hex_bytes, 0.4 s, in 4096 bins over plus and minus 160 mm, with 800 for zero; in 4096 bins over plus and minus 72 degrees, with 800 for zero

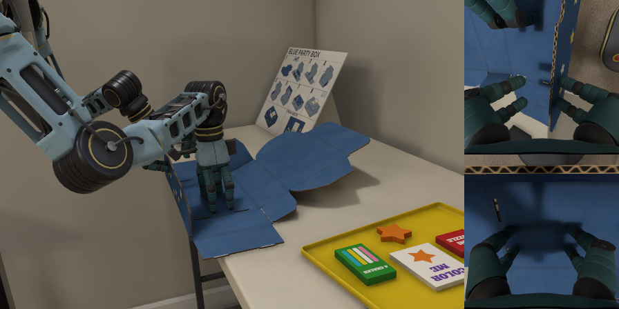R -67 373 886, 0 100 0, -27 0 96, 77, tips 19 -47 131, 19 47 131, -19 47 131, -19 -46 131. L -159 330 1010, 45 88 12, -85 47 -23, 41, tips 19 28 113, 19 -29 113, -19 -29 113, -19 28 112. Base. Camera 389, -3 30 95, 100 9 0

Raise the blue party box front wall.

8058007FD8008008004F1800800800800800800800800800800800800446A0B90554B801801A3E80080080080080080080080080080080E810800800800
